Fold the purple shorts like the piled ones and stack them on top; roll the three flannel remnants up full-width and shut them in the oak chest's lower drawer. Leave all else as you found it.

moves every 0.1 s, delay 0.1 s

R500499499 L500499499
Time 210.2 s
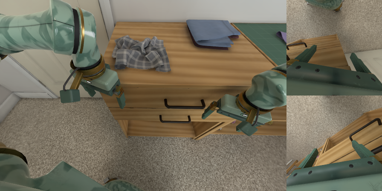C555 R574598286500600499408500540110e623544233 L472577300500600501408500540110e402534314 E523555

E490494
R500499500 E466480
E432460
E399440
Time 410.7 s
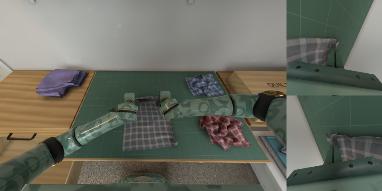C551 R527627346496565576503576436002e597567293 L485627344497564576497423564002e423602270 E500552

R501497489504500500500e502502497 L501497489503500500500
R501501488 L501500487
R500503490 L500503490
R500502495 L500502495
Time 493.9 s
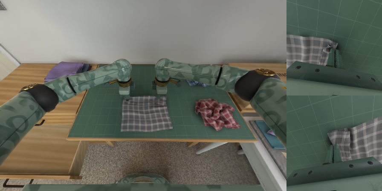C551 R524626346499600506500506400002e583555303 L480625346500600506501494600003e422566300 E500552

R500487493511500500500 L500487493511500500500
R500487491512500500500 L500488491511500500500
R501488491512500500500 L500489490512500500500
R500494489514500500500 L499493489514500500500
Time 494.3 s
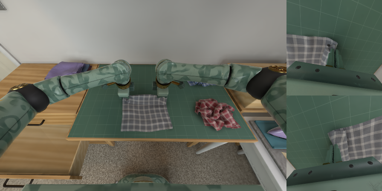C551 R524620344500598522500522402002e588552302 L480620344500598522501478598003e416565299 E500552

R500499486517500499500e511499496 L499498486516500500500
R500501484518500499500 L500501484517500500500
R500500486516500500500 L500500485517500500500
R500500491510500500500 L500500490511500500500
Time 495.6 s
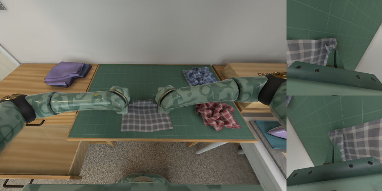C551 R524620334500582557500557418002e594556298 L480620334500582558500442582003e408571292 E500552

R500507485514500500500 L500507486514500500500
R499509489511500500500 L500509490511500500500
R500510492510500500500 L500510492510500500500
R500510492509500500500 L500509493510500500500
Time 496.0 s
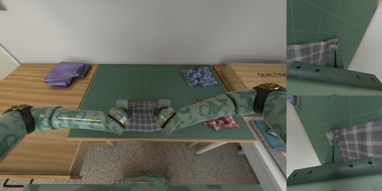C551 R524623328500568573500573432002e593564296 L480623328500568573500427568003e407578287 E500552

R500506495506500500500 L500506495
R500502498 L500502497502500500500
hold
hold
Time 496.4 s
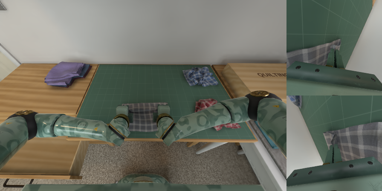C551 R524626326500562579500579438002e592569294 L480626326500562579500421562003e408582285 E500552

R500500499500500500510 L500500499500500500510
R500499498 L500499498500500500509
R500496493499500500500 L500496494499500500500
R501492490498500500500e501498500 L500492490498500500500
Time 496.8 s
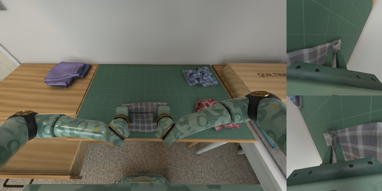C551 R524626325500562579500579438012e592569294 L480626326500562579500421562012e408582285 E500552

R500490488498500500500e501498500 L499491488498500500500
R500491490497500500506 L499491489497500500506
R500493498491500500500 L500493498491500500500
R500495507484500500505 L500495507484500501505e500485512
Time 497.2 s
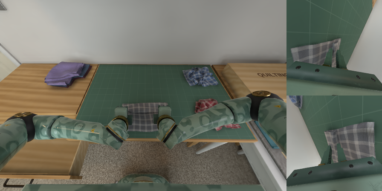C551 R524623321500564577500577436018e593569294 L479622322501564577500423564018e407583284 E500552

R500495512481500500500 L500495513481500501500e501480516
R500495512481500500506 L500494513481500500506e501480515
R500494511481500500500 L500494511481500500500
R500493511481500500505 L500494511481500500506
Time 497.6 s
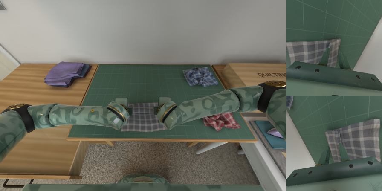C551 R524621325500581559500559419029e595560297 L479620326500581559501441581029e407576289 E500552

R500493512481500500500 L500494512481500500500
R500493511481500500506 L500494511481500500505
R499493511481500501500 L500493511481500500500
R499493510482500501500 L500493510482500500500
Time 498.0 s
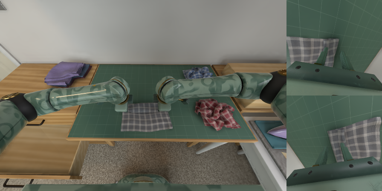C551 R524618330501594534500534406040e594553299 L479618330500594534501466594040e409569294 E500552

R499495506488500501500 L500495506489500500500
L500498502496500500500
L500499499
hold
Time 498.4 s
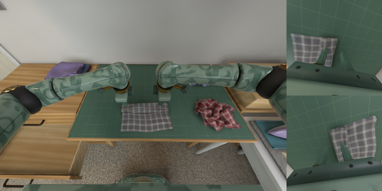C551 R524617333499599517500517401040e592550300 L479616333500599517501483598040e412565297 E500552

R500501499500500499511 L500501499500500500512
R499506498497500500500 L502505498497499500500
R497510496494500500517 L503510495494499500511
R496512494492500500500 L505512494492500500500
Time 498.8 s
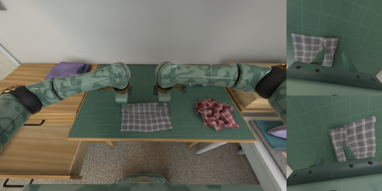C551 R524617333500599516500516401051e592551301 L480617333500599516500484599052e413565297 E500552

R495512494492500500512 L504512494492500500511
R495513494492500500500 L504512495492500500500
R496513495493500500500 L504513495493500500500
R498513497496500500500 L503514496496500500500
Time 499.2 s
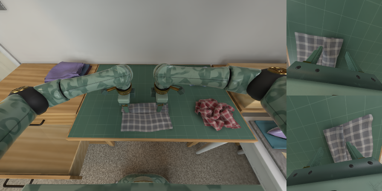C551 R522623330500600504500504400075e588553301 L482622331500600504500496600074e416567298 E500552

R499514498 L501514498
R500514499500500500500 L500514500
R500514500 L500513500
R500509500 L500508500
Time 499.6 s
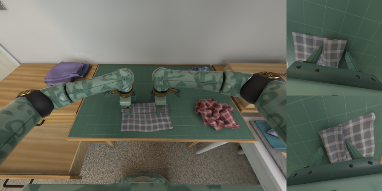C551 R521629329500600500500500400075e586557301 L482628330500600500500500600074e418570297 E500552

hold
L500502500500500500500
hold
hold
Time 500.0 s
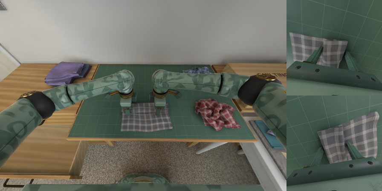C551 R521631330500600500500500400075e586558301 L482630330500600500501500600074e418571297 E500552

R500501498501500500494 L500502498501500500494
R500501497501500500488 L500502497502500500488
R500501496 L500501496
R501500496502500500490 L499501496503500500490
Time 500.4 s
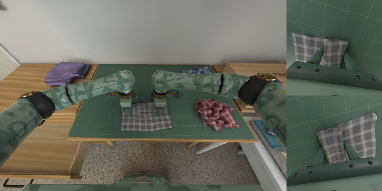C551 R521631329500600500500500400062e586558301 L482630330500600500501500600062e418571297 E500552

R501499495507500500490 L500500495507500500490
R500498495512500500494 L500499495511500500495
R500497494513500500500 L500498493513500500500
R500497495513500500495 L499498494514500500494
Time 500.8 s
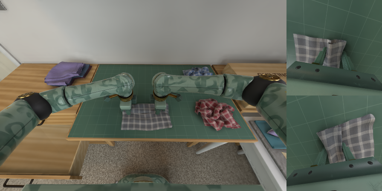C551 R521630327500600509500509400046e589558300 L482629328500600509501491600046e416572295 E500552

R500498495514500500500 L499499494514500500500
R500498495515500500493 L499499495514500500494
R501498494515500500500 L500499494514500500500
R501498495513500500500 L500499495514500500500
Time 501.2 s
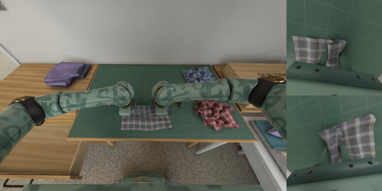C551 R521629326500596529500529404034e591559299 L482628326500596528501472596034e412573293 E500552

R500499497508501500500 L500500496509500500500
R500500498 L500501497503500500503
R500501499501500500500
R500501499500500500503
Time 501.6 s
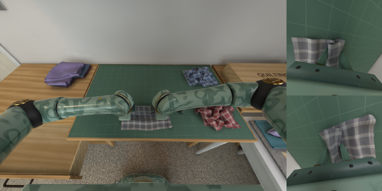C551 R521628325500591540499540409034e592560298 L482627326500591541501459591036e411575291 E500552

hold
hold
hold
R500497501496499500510 L500498500495500500510
